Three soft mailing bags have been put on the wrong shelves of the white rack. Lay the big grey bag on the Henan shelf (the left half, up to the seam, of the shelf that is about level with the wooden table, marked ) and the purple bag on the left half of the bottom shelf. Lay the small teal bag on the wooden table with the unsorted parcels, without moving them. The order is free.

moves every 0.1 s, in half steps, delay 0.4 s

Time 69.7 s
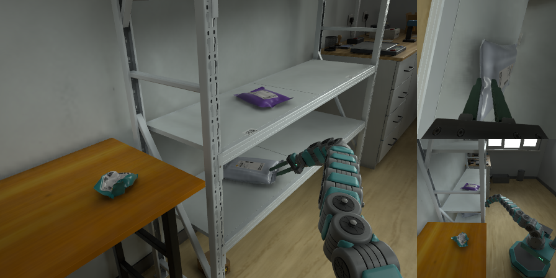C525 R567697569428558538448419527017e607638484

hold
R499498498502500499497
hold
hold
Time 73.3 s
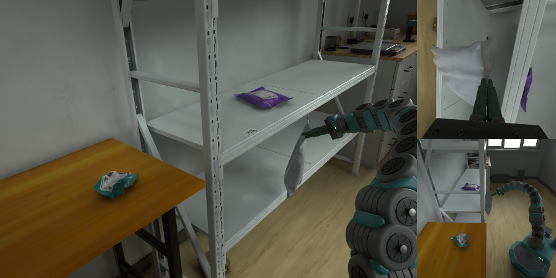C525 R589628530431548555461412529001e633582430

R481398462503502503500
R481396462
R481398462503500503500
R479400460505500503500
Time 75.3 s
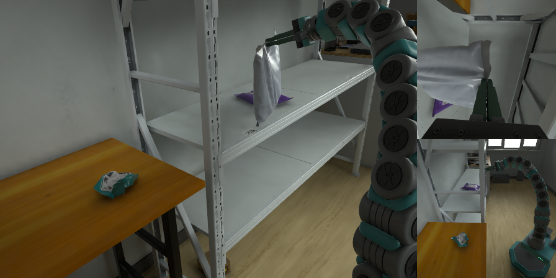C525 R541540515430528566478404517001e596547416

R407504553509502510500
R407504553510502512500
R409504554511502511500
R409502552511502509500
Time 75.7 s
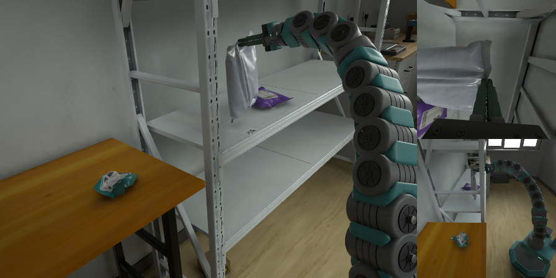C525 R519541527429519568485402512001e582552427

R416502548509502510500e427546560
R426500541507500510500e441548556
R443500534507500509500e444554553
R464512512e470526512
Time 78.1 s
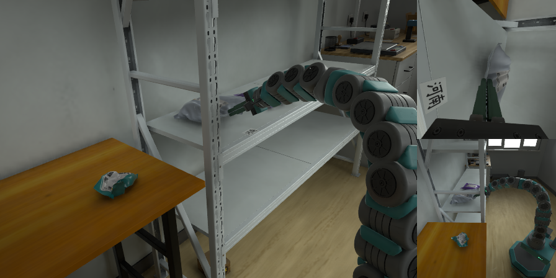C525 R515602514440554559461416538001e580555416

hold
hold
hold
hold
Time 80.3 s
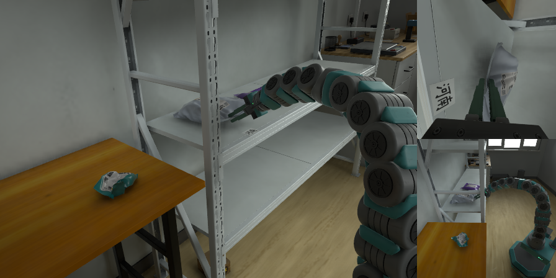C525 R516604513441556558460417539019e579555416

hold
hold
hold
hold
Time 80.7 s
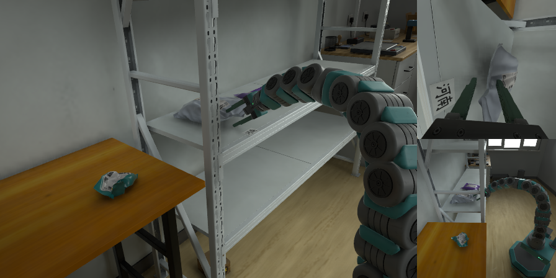C525 R516604513441556558460417539050e579555417

R506498492
R524496475
R544490457
R562486446
R573490457498502499500
R583482500498506499500
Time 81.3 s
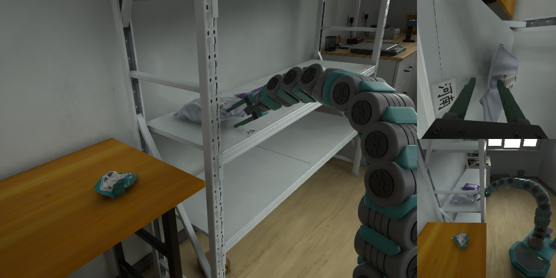C525 R518604511441556558460417539050e582554414

R584478541498510499500
R579480567498514499500
R573480577498514499500
R574476579499514498500
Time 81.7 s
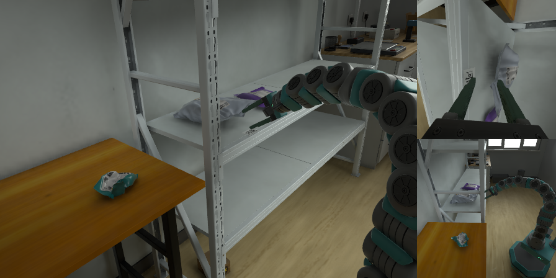C525 R534600504442556560461417540050e593552405

R573480577499516498500
R573474577501516498500
R571478578500514500500
R571476576500514500500
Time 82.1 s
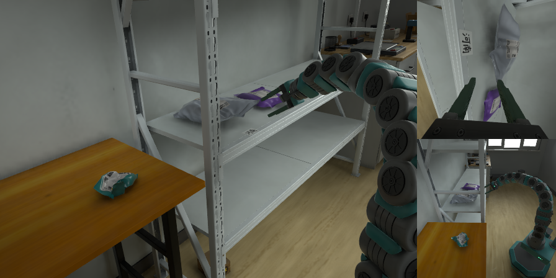C525 R552596521449558564465418546050e597553416

R565482569500514500500
R550482555502512499500
R533488537502508499500
R515492517
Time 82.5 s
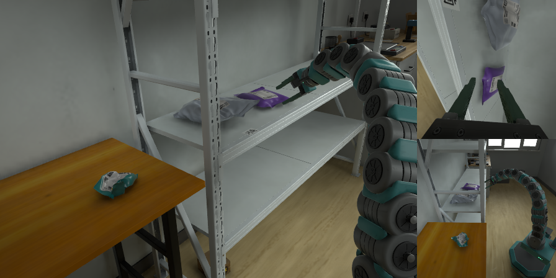C525 R568591539457559568469419550050e600556430

R503498503
hold
hold
hold
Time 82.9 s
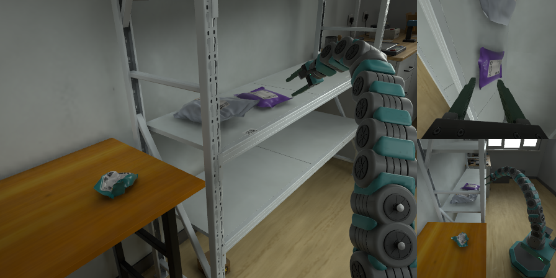C525 R577588548461559571472419552050e601560438

hold
R496500499
hold
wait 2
R492516510
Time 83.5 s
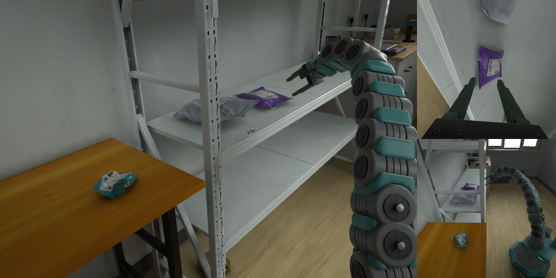C525 R576588548461558571472419551050e601560438

R486538525500502500500
R480556539
R476560542502502499500
R480548541
R483532536
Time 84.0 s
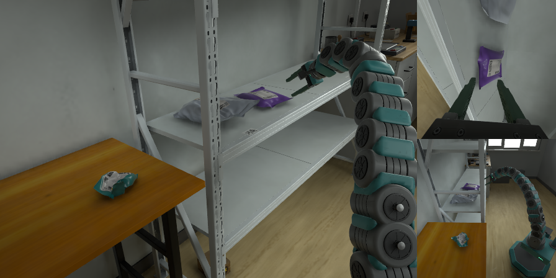C525 R576591550461558571472419551050e600562440

R482518532
R481508528
R482502526
R485500527
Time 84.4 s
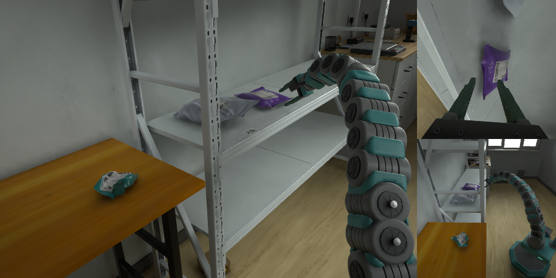C525 R571603559462558572473419551050e597569449

R485498527
R486498525
R491496513
R497502503
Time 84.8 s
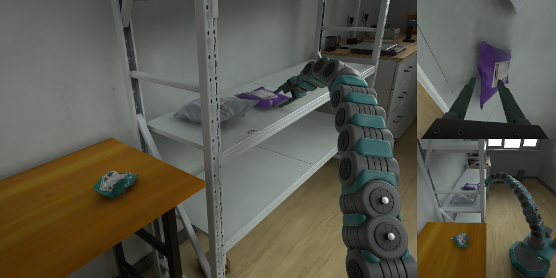C525 R567605566462558572473419552050e593574456

hold
hold
hold
hold
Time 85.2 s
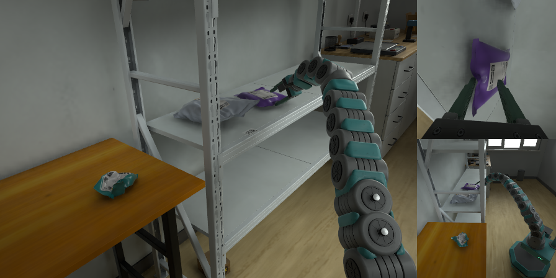C525 R565605570462558572473419551050e592577460

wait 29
R492498508
R488498518
R492498515
hold
hold
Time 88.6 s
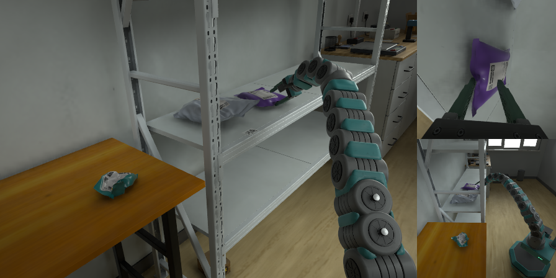C525 R565605571462558572473419551050e591578461

hold
hold
hold
hold
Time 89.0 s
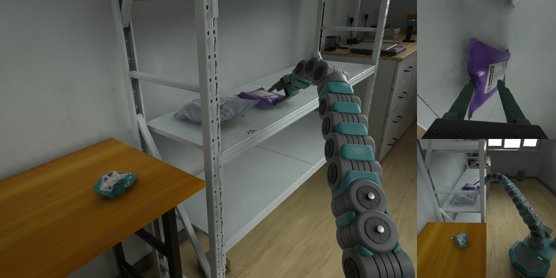C525 R564605573462558572473419551050e590580463

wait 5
R498498499500500500493
hold
hold
hold
R499498498500500500493
hold
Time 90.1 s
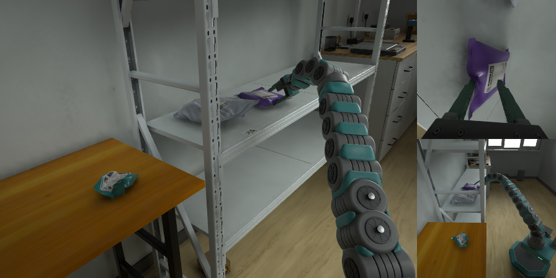C525 R564605573462558572473419551048e590580463

R499498498500500500493
hold
R499498498500500500493
hold
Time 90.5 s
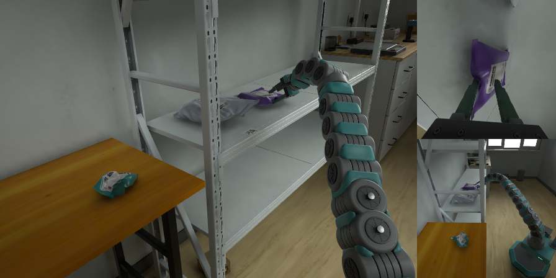C525 R564606573462558572473419552036e590580463

R498498499500500500493
hold
R498498499502500499494
R499498498
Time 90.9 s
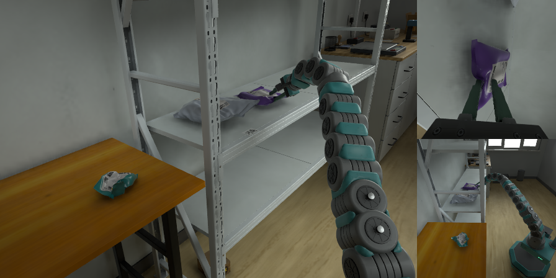C525 R564605573462558572473419552022e591580463

R499498498500500500497
hold
R499498498500500500497
R499498498
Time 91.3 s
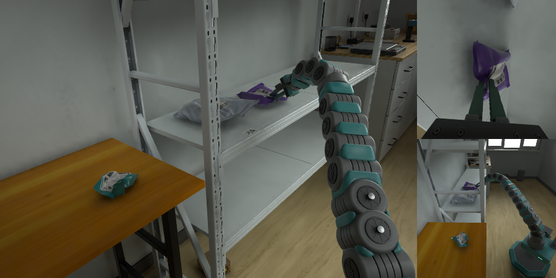C525 R564605573462558572473418551010e590580463

hold
hold
R499496496
R505482488502500499504
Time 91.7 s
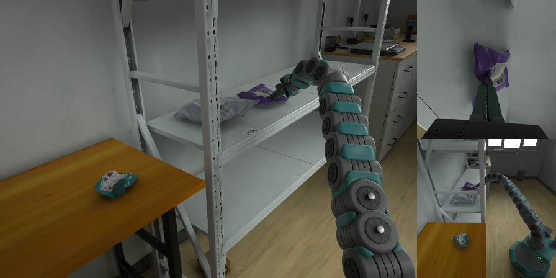C525 R564605573462558572473418551001e591580463

R510466476502500501500
R514454467505500503500
R517446464
R517446464504500501500
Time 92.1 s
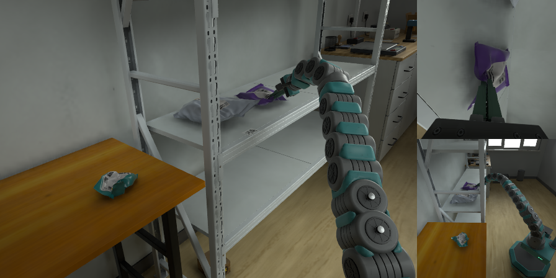C525 R564604572462558572473418551001e591579462

R516450467505500503500
R512456470
R510470476502500501500
R505484488
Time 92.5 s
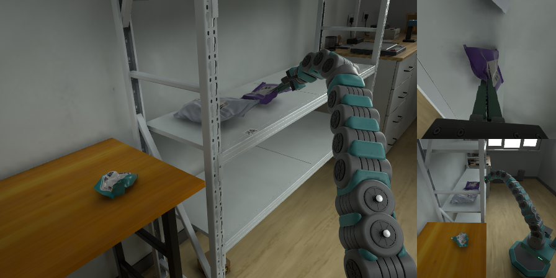C525 R568594565461555574474416548001e594571454

hold
hold
hold
hold
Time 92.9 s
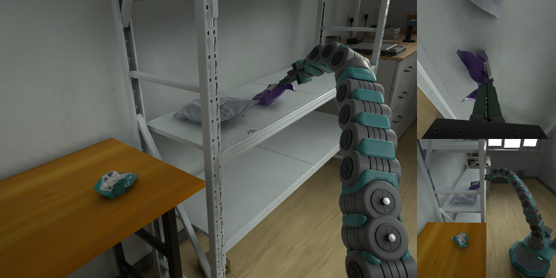C525 R570587560460552576476415546001e596566448

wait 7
R519496478500504500500
R543494459500510500500
R562488439502514499500
R571492433500516500500
R575492427499516498500e529462417
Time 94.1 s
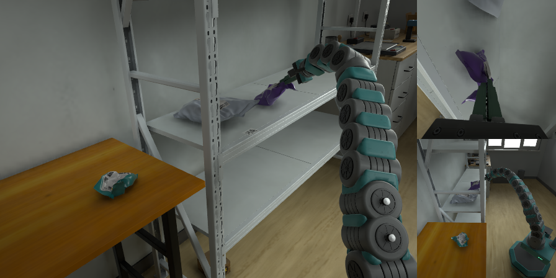C525 R571587560461552576476415547001e597565446

R578492429499516498500e524466421
R579494426498516499500
R577490427498516499500
R575494427500516500500
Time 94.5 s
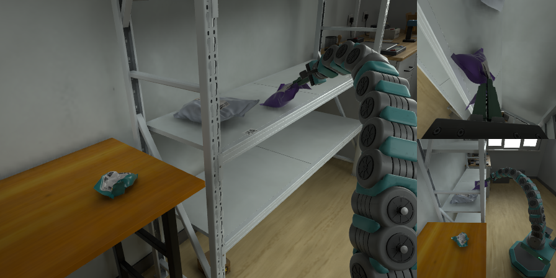C525 R586585547469551580481414548001e605556427

R576504429500518500500
R567524436504520499500
R550550449508520500500
R517572479511516501500
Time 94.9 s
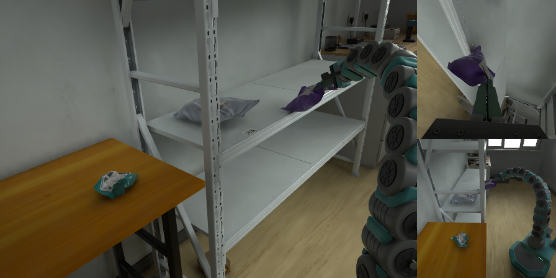C525 R604584531480551583487414550001e611551409

R486586508513510501500
R466592526515506500500
R459584532515504500500
R454582536513504501500
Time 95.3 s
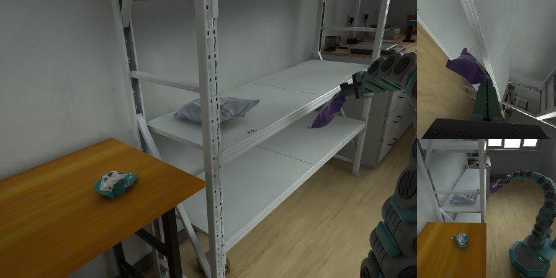C525 R617592518491546588495411546001e614553396

R452586536513504501500
R454582536515504500500
R452580536515502500500
R447574542515500500500
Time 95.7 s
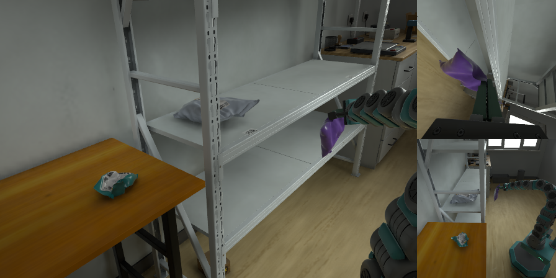C525 R609612524495537593497407537001e616565404

R440572546515498500500
R435560549515496500500
R432552554513494501500e478574579
R425540560513492501500e467566576
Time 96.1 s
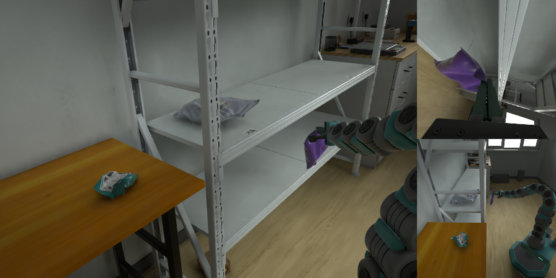C525 R599631533497527596498404527001e619581419

R422532563513490501500e460562573
R423518567513488501500e456552566
R419510568511486501500
R417502569509484502500
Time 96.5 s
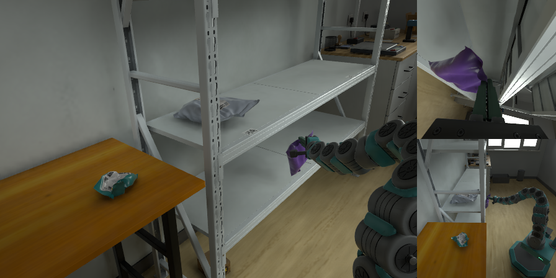C525 R584644545493518598498402518001e614598436

R417498569509484502500
R420492570509484504500
R420494570509484502500
R422492571509486502500
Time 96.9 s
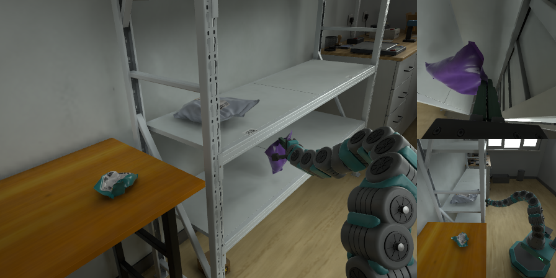C525 R567649561483510598498401510001e603608450

R420492570507486502500
R418492570507484504500
R423496561507484504500
R453516517500488500500
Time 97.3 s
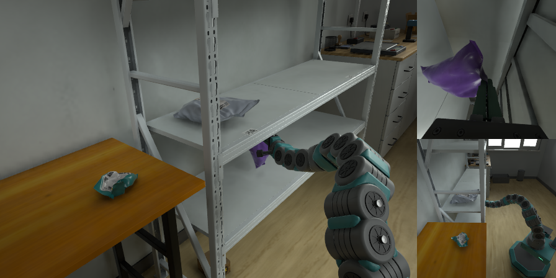C525 R549649577471504596498400503001e586615462

R490534470495494497500
R518538443491498496500
R529550434486498495500
R535552432485498492500
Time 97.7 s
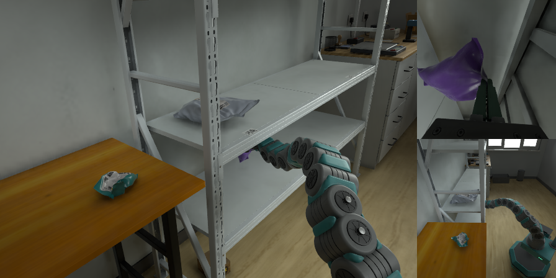C525 R532651590459500591500400500001e572621473

R535556430483500490500
R536568428476500488500
R537572430472498487500
R530578436469498486500
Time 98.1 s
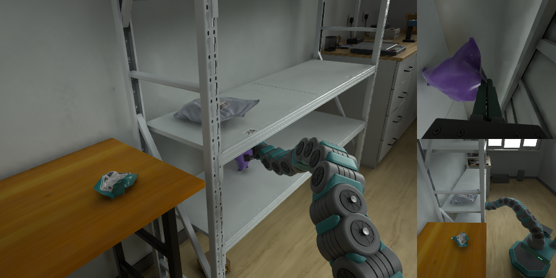C525 R536661577458508590497400507001e583618466

R529578448469500486500
R520572459469500486500
R515564471471500485500
R509552481476500488500
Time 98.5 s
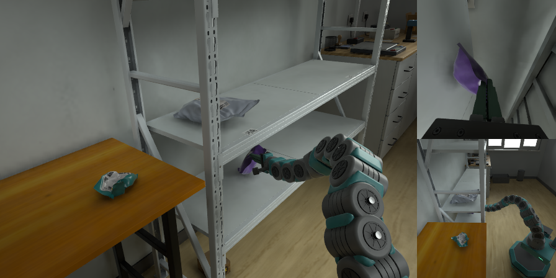C525 R543676562459527587488404525001e594616460

R507538488481500491500
R504520493
R501504498
Re491492507
